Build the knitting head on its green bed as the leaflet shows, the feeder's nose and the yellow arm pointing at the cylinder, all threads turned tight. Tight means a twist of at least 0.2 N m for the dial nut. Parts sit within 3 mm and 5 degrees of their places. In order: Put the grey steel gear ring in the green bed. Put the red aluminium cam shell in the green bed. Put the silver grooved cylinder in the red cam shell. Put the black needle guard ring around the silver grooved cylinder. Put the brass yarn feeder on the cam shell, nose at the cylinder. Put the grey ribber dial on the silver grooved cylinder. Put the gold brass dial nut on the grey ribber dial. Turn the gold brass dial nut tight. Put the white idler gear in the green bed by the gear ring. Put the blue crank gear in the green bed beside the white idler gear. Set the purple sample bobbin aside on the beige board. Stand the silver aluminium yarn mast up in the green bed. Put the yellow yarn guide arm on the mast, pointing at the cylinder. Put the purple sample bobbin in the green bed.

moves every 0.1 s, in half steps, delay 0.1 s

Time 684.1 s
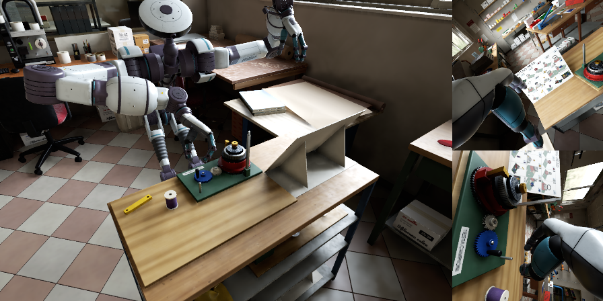C533 R469647454487572432598500480036t521529653i530586655m506586655e342578464 L575579577500600499451500587119t521514652i530370654m506370654e571595690

R445516472526528492500e449514514
R445518470525528489500e444514516
R444518470525528489500e441512519
R443518471525528489500
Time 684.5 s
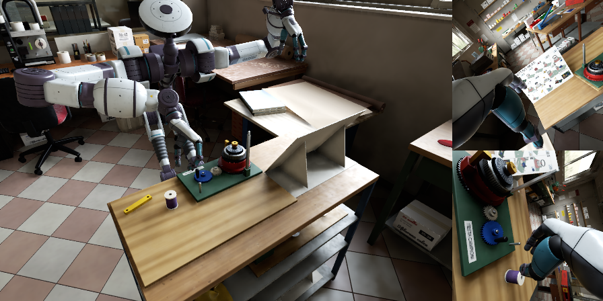C533 R457652449480585450592499461036t521529653i530586655m506586655e331581468 L575579577500600499451500587119t521514652i530370654m506370654e571594690

R442518473524528487500
R443516471522528486500
R439520470522528486500
R441518471523526484500e439518531
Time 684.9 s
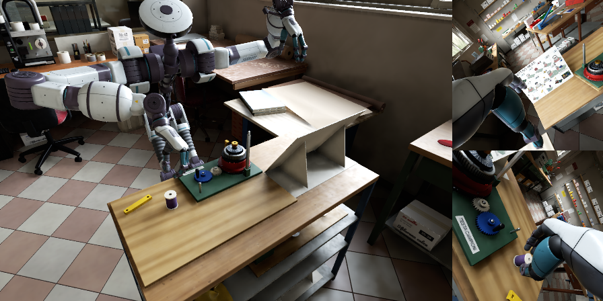C533 R445656444480593469583499444036t521529653i530586655m506586655e318586473 L575579577500600499451501587119t521514652i530370654m506370654e571595690

R440518472521526483500
R440518472519528482500
R437522473518528480500
R438520472516528479500
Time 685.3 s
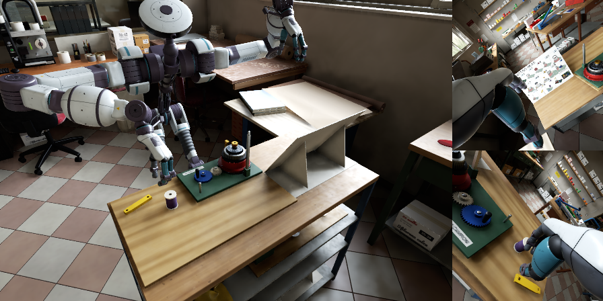C533 R433660440488598487570499429036t521529653i530586655m506586655e305591480 L575579577500600499451500587119t521514652i530370654m506370654e571595690

R441520475516526481500
R448516478513522482500
R466512487508514488500e469506525
R487504494
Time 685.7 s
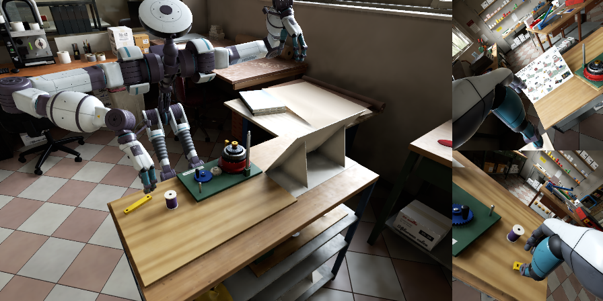C533 R423664435500600498556498418036t521529653i530586655m506586655e295595488 L575579577500600499451500587119t521514652i530370654m506370654e571595690

hold
hold
hold
hold
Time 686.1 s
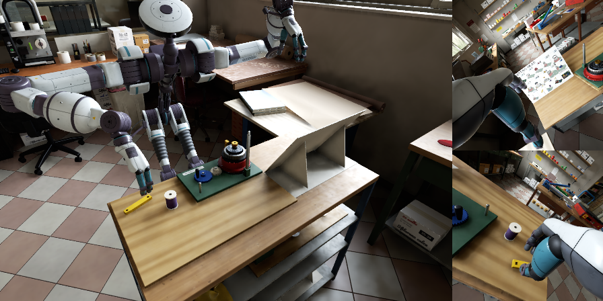C533 R422664435501600498556498417036t521529653i530586655m506586655e295595488 L575579577500600499451500587119t521514652i530370654m506370654e571594690

R500516500500488500500
R501534503500474500500
R501548503500470500500
R502548501500474500500
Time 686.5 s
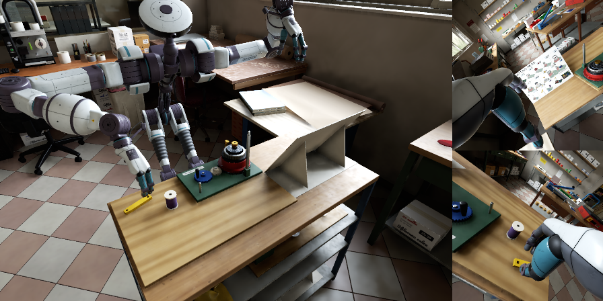C533 R422668435501600498565498424036t521529653i530586655m506586655e295596489 L575579577500600499451500587119t521514652i530370654m506370654e571594690

R502546501500484500500
R501540498
R500526500
hold
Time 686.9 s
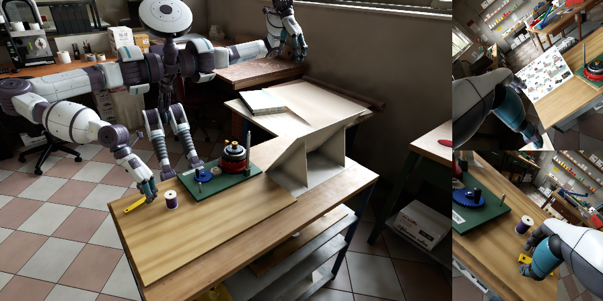C533 R423677435501600498572498430036t521529653i530586655m506586655e295598488 L575579577500600499451500587119t521514652i530370654m506370654e571594690

hold
hold
hold
R500504500
R500508500
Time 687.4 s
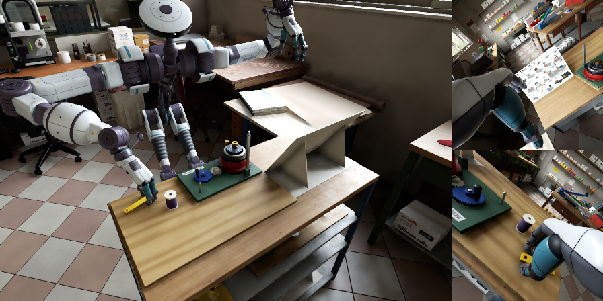C533 R423677435501600498572498430036t521529653i530586655m506586655e295598488 L575579577500600499451500587119t521514652i530370654m506370654e571594690

R500508500
R500500500
hold
hold
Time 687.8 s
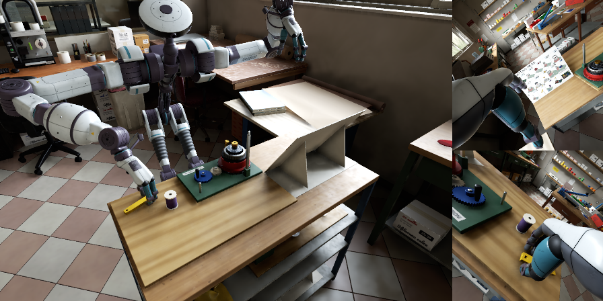C533 R423677435501600499572498430036t521530653i530586655m506586655e295598488 L575579577500600499451500587119t521514652i530370654m506370654e571594690

hold
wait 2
Rt500504500i500496500m500496500
Rt500506500i500495500m500494500
Ri500495500m500494500
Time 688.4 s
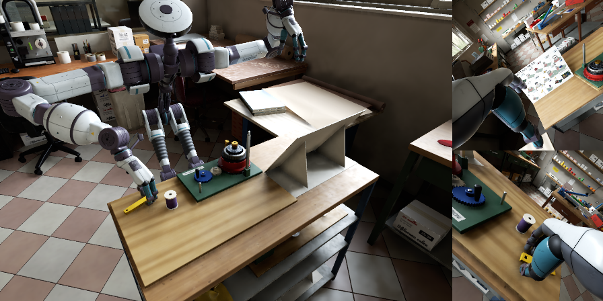C533 R423677435501600498572498430032t521531653i530584655m506584655e295598488 L575579577500600499451500587119t521514652i530370654m506370654e571594690

Rt500505500i500494500m500494500
Rt500504500i500494500m500494500
Rt500504500i500494500m500494500
Rt500499500i500494500m500499499
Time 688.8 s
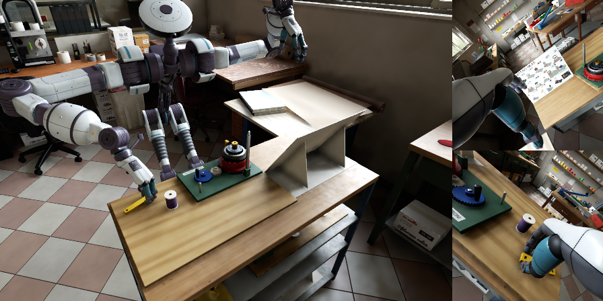C533 R423677435501600498572498430020t521536653i530577655m506577655e295598488 L575579577500600499451500587119t521514652i530370654m506370654e571594690

Rt500501500i500499500m500498499
Rt500506499i500497499m500497499
Rt501512497i500496498m500496499
Rt501515496i500493497m500495498
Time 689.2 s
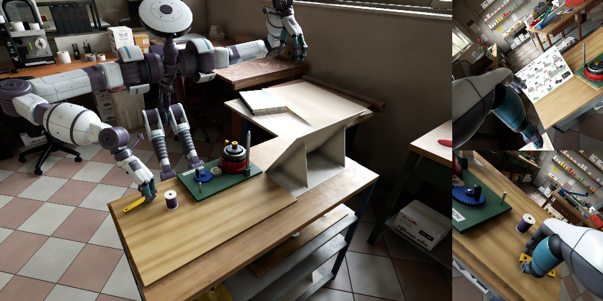C533 R423677435501600498572498430019t521536654i530575655m506576655e295598488 L575579577500600499451500587119t521514652i530370654m506370654e571594690

Rt501513496
Rt501513497i500492498m500494498
hold
hold
hold
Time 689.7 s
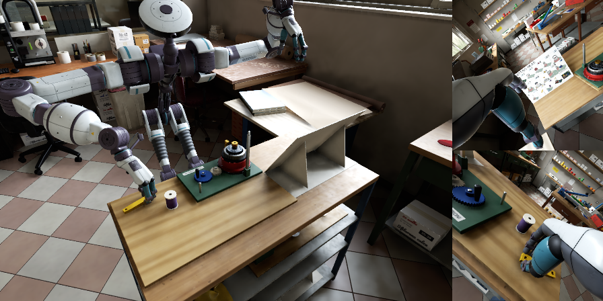C533 R423677435501600498572498430017t522537653i530575655m505575655e295598488 L575579577500600499451500587119t521514652i530370654m506370654e571594690

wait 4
R500480500
R505460503500502500500
R527446508500514500500
R549448518500526500500
R566450524500534500500
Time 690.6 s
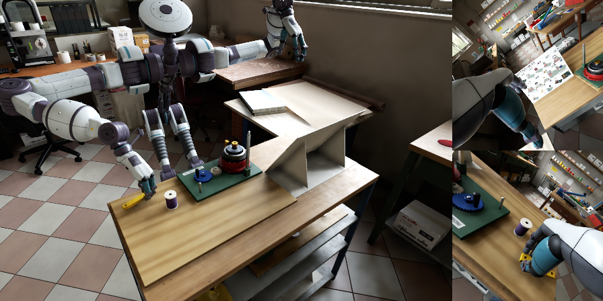C533 R426670436501600499567498426017t522537653i530574655m505575655e298597486 L574579577500600499451500587119t521514652i530370654m506370654e571594690

R574452525498538499500e573472446
R574454525498540499500e586466443
R575452528499540502500
R573454527499538502500
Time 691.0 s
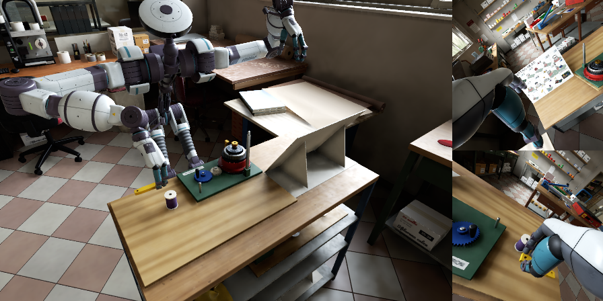C533 R440660441502600498545497411017t522537653i530574655m505575655e314591475 L575579577500600500451500587119t521514652i530370654m506370654e571595690

R575452528499538502500
R575454528500538500500e616460454
R575452528500538500500
R576454526499538502500
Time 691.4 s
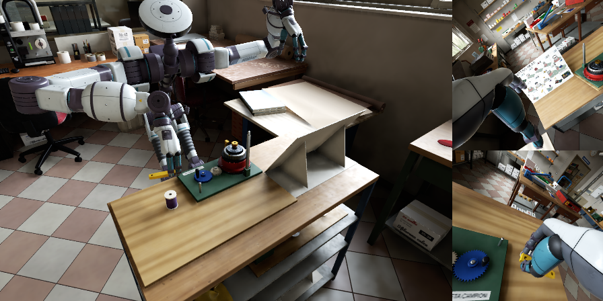C533 R455651447501600498520498402017t522537653i530574655m505575655e336584465 L575579577500600500451500587119t521514652i530370654m506370654e571595690

R575456528501540503500
R575454528499540502500e631464479
R573454527499538502500e627460488
R575452528499538502500e627452497
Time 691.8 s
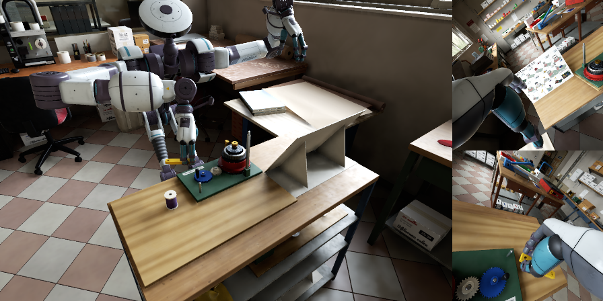C533 R469642452500600497492498400017t522537653i530574655m505575655e361577461 L575579577500600500451500587119t521514652i530370654m506370654e571594690

R575454528501538503500t500513496m501495498e626432509
R575454528499538502500e623412524
R573452527499538502500e617402537
R573452527500538500500e615404546
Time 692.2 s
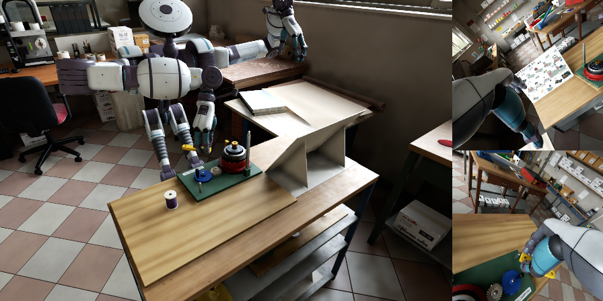C533 R484632458499600498465497406017t522537653i530574655m506575655e386561465 L575579577500600500451500587119t521514652i530370654m506370654e571594690

R573452527500538500500e613408556
R572454526500538500500e609414564
R572454526500538500500e605440559
R572450526500538500500e600468551
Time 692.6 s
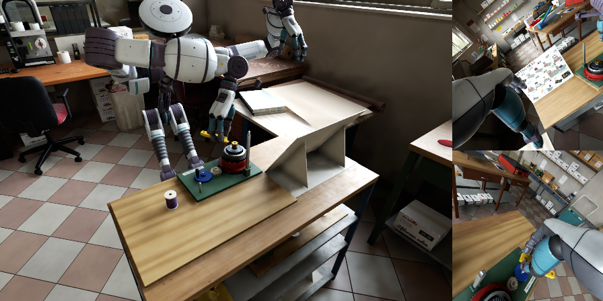C533 R499623463499600498441498419017t522537653i530574655m506575655e408545476 L575579577500600500451500587119t521514652i530370654m506370654e571594690

R572456526499538502500e597488547
R572456525499538502500e598476560
R568462525500536500500e591476562
R549486518500524500500e563494540
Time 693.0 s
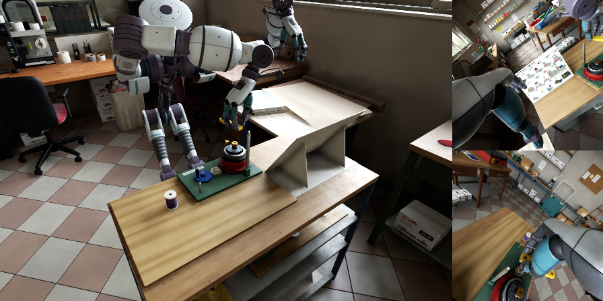C533 R514614468497600498421497438017t522537653i530574655m506575655e428541488 L575579576500600500451500587119t521514652i530370654m506370654e571594690

R526518510500512500500e535514514
R508524502500504500500
hold
hold
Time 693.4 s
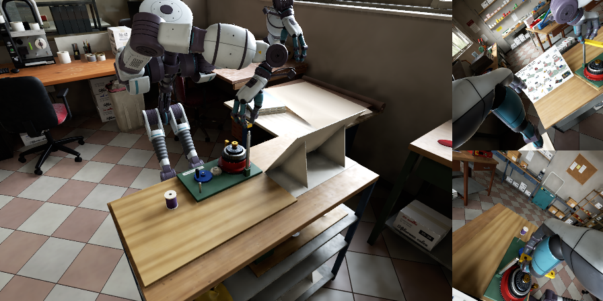C533 R519615471497600499416497446017t522537653i530574655m506575655e433543489 L575579577500600500451500587119t521514652i530370654m506370654e571595690

hold
hold
hold
R500502496
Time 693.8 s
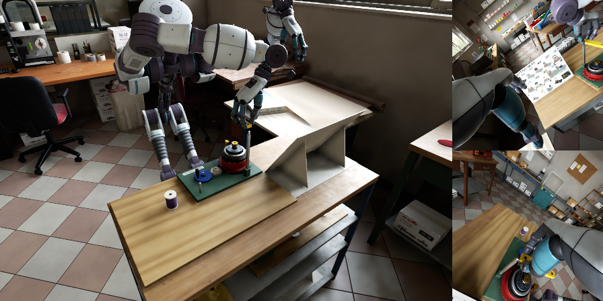C533 R519615471497600499416497445017t522537653i530574655m506575655e432543489 L575579577500600499451500587119t521514652i530370654m506370654e571595690

R501504494
R502506492
R504508491502500501500
R504508491
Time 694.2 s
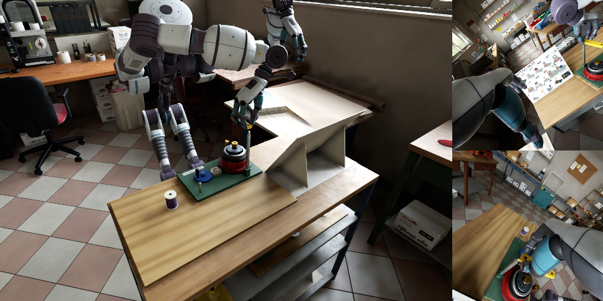C533 R519616469497600499416497445017t522537653i530574655m506575655e433544489 L575579577500600499451500587119t521514652i530370654m506370654e571595690

R504508491
R503506493
R502504496
R500504500
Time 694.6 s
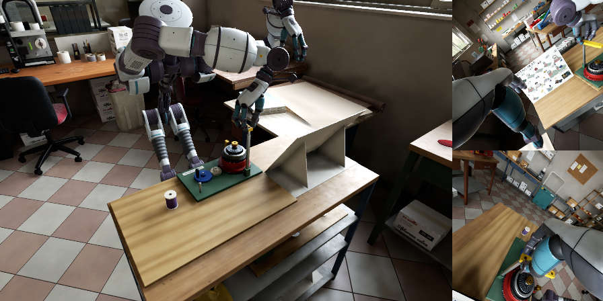C533 R520617468497600500416497445017t522537653i530574655m506575655e434545489 L575579577500600499451500587119t521514652i530370654m506370654e571595690

R500504500
R500504500
R500504500
R500504500
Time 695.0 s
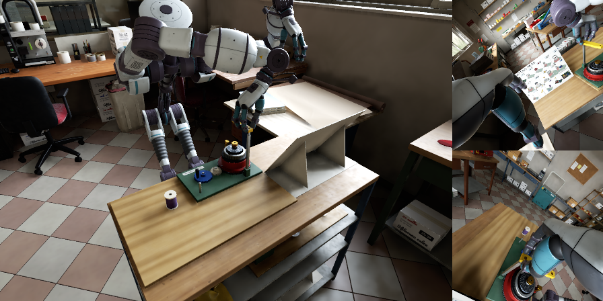C533 R520618468497600499416497445017t522537653i530574655m506575655e434545488 L575579577500600499451500587119t521514652i530370654m506370654e571595690

R500504500
hold
R500504500
hold
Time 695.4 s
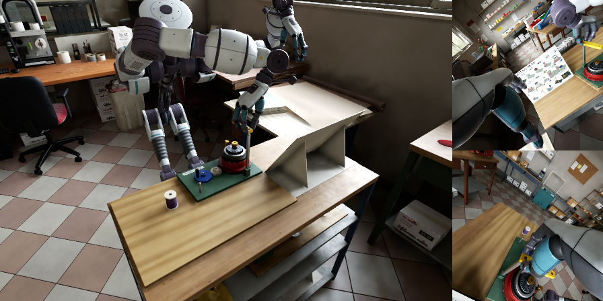C533 R520619468497600499416497445017t522537653i530574655m506575655e434546488 L575579577500600499451500587119t521514652i530370654m506370654e571595690

R500504500
R500504500
R500508500
R500508500
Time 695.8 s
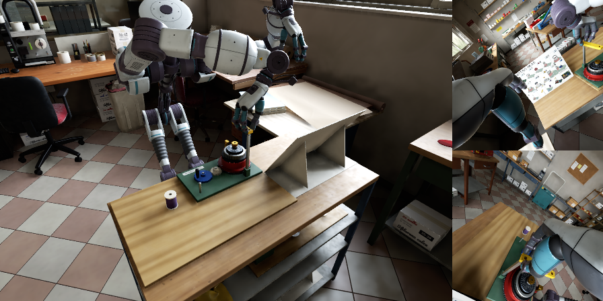C533 R520620468497600499416497445017t522537653i530574655m506575655e434546488 L575579577500600499451500587119t521514652i530370654m506370654e571595690

R500508500
R500508500
R500510500
R500510500
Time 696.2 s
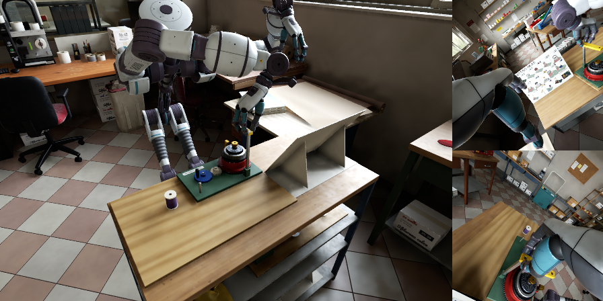C533 R520622468497600499416497445017t522537653i530574655m506575655e434547488 L575579577500600499451500587119t521514652i530370654m506370654e571595690

R500508500
R500500500
hold
hold
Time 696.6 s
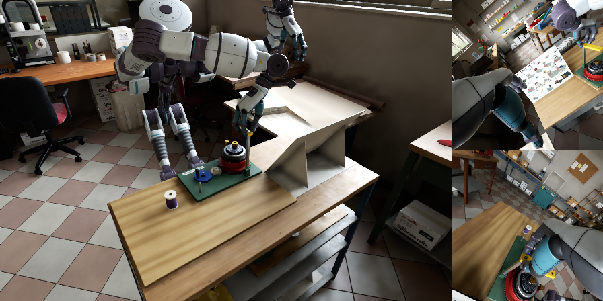C533 R520622468497600499416497445017t522537653i530574655m506575655e434548487 L575579577500600499451500587119t521514652i530370654m506370654e571595690

hold
hold
hold
Rt500507498i500495498m500497499
Rt500501500i500499500m500499500
